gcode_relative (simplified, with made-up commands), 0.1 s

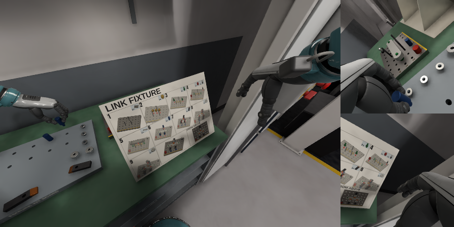R 405 -208 278, 0 0 -100, 100 0 0, 96, tips 15 -12 123, 21 106 124, 4 106 125. L 483 494 113, 0 0 -100, -60 80 0, 13, tips 15 -32 124, 21 -60 126, 4 -59 125. Base. Camera 162 3 476, 72 2 -69, 3 -100 0

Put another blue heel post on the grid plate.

T2 G91 G1 X6.6 Y-21.3 Z6.1 A0.0 B0.0 C-0.9 S0.0
